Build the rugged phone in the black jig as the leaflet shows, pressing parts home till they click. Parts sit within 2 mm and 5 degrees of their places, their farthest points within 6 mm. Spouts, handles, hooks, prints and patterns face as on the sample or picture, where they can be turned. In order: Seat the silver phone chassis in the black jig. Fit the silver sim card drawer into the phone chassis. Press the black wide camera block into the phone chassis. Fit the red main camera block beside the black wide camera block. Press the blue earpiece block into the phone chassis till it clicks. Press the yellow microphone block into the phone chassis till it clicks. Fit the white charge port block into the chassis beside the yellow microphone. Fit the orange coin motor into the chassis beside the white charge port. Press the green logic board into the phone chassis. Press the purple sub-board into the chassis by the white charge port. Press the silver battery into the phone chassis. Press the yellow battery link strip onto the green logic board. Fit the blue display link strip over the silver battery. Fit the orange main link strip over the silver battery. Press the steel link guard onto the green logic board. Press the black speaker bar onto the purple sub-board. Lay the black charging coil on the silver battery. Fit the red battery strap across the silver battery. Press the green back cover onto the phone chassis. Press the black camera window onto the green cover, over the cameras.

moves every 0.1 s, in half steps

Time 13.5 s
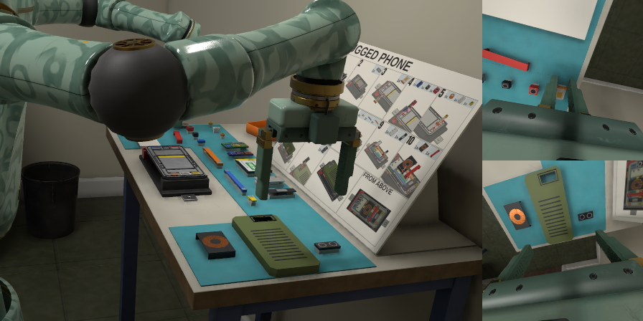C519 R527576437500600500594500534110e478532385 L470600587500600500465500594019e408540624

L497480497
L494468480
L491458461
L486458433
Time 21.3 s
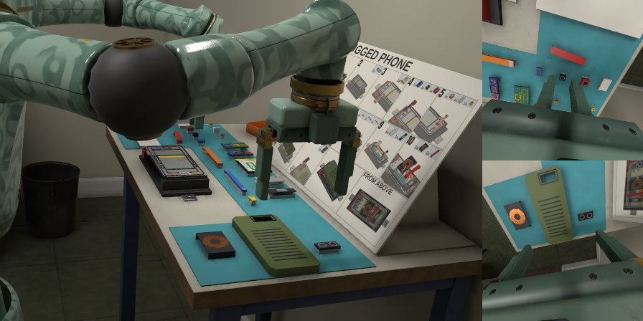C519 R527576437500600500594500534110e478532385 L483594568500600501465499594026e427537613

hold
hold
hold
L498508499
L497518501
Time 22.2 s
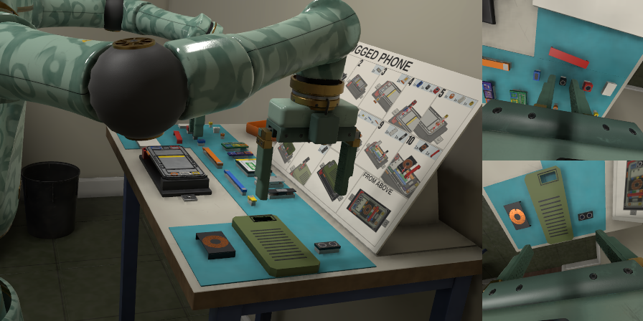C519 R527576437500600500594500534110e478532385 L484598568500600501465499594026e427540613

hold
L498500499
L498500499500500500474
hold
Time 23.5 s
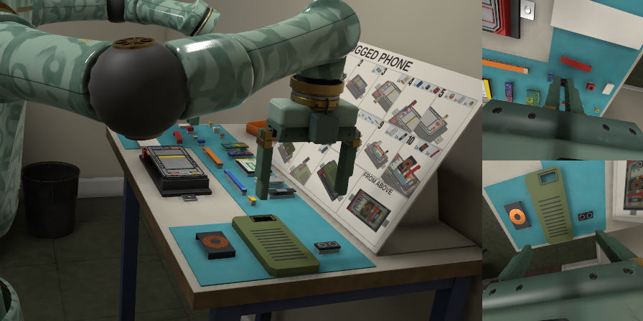C519 R527576437500600500594500534110e478532385 L481590559501600501465499593010e429534611

L475476417
L474486414
L475492413
L475498413
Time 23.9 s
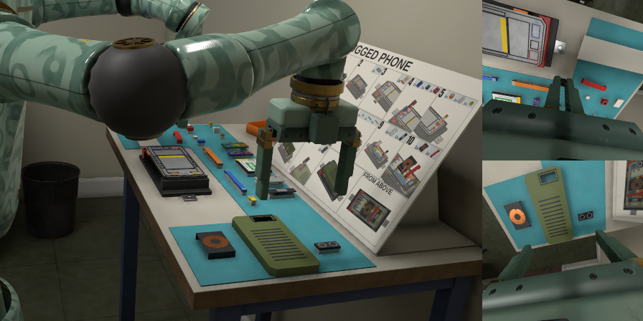C519 R527576437500600500594500534110e478532385 L476587541500600501464499593010e437529603

L474506416
L477510424e535506454
L483512444e526512466
L490512467
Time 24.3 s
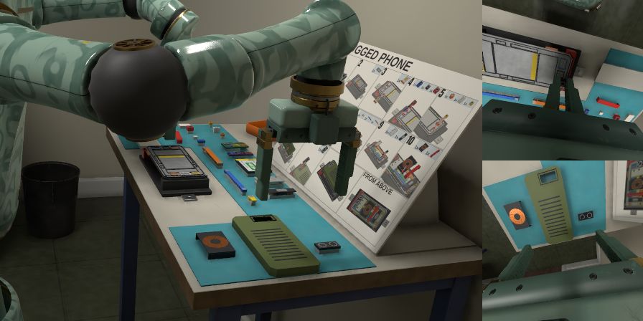C519 R527576437500600500594500534110e478532385 L472590526500600501464499593010e444529593

L496508485
hold
hold
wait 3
L499498502
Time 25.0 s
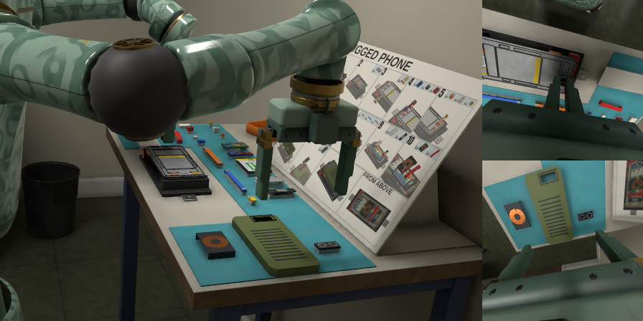C519 R527576437500600500594500534110e478532385 L472590525500600501465500593010e445529592

hold
L497500501
hold
hold
L498506499
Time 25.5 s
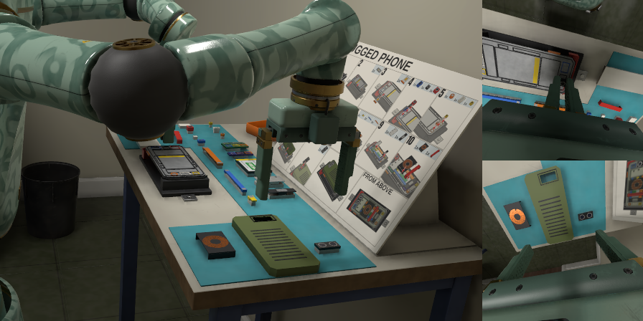C519 R527576437500600500594500534110e478532385 L472590526500600501465500593010e445529592

L498512499499502502500
L500514500
L500510500
L500510500
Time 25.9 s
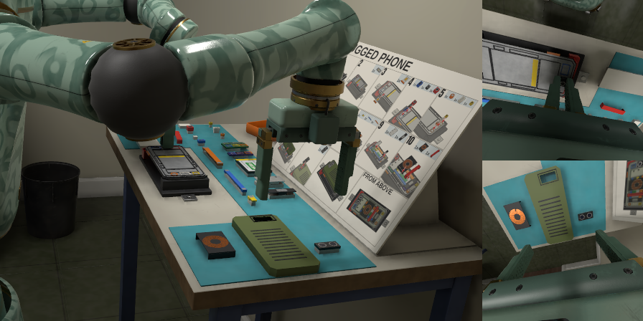C519 R527576437500600500594500534110e478532385 L472593526499600500465500594010e445531592

L498510499
L498516499
L498520499
L500524500
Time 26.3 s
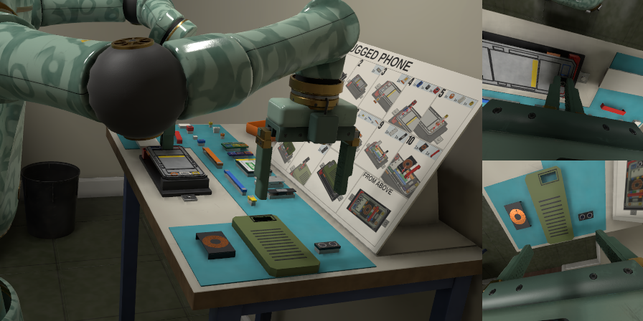C519 R527576437500600500594500534110e478532385 L472593525500600500465500594010e445532592

L499528502
hold
hold
L498514499
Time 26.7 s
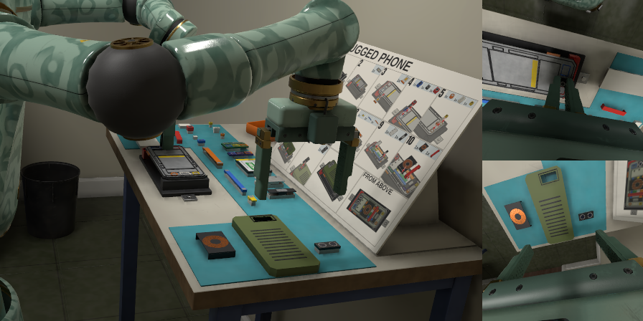C519 R526576437500600500594500534110e478532385 L472594525500600500465500594010e445532592

L498504499500500500510
L498502499500500500507
hold
hold
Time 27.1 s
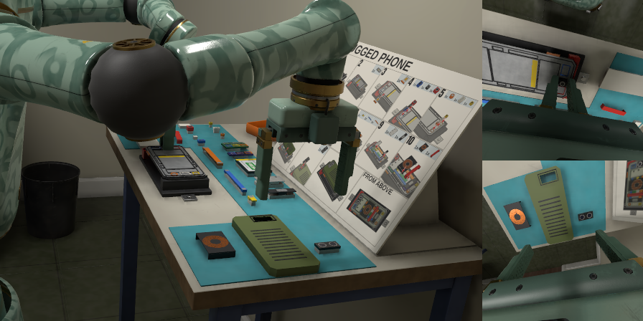C519 R527576437500600500594500534110e478532385 L472594525500600500465500594016e445532592

L498500499
L500488500
L500474504
L502470525
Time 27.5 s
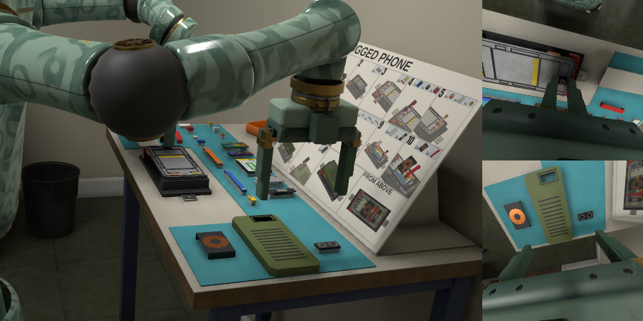C519 R527576437500600500594500534110e478532385 L472591526500600500465500594017e445530593

L505476548500500500513
L510484577
L514490596e451510561
L514498602500498500500e447518560
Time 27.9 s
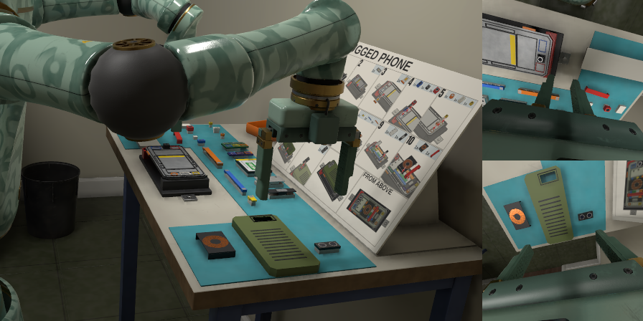C519 R527576437500600500594500534110e478532385 L474587541500600500465500594030e437529603

L514504602e448518554
L515508600
L515510600
L514516598
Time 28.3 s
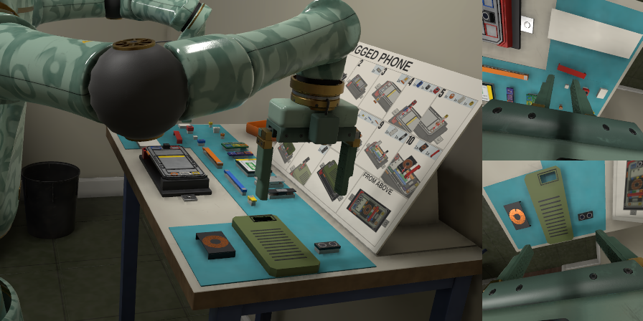C519 R527576437500600500594500534110e478532385 L477589563500600500465500594030e425533614

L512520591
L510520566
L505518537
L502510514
